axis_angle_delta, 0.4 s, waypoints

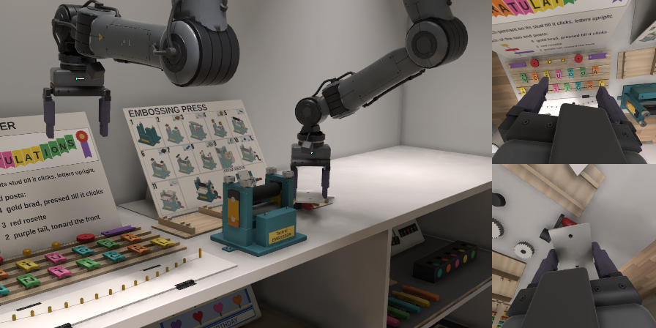R 242 -299 58, 1 0 -100, -72 -69 0, 67. L 400 246 253, 10 0 -99, -29 -96 -3, 94. Base. Camera -635 790 413, 70 -69 -20, -70 -71 1

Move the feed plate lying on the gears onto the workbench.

right position: -6.3 -1.1 -3.2; rotation: -0.02 0.02 -1.00 13.3; gripper: 5.7
left position: 0.0 0.0 0.0; rotation: 0.95 -0.31 0.08 0.1
base: 0.0 0.0 0.0
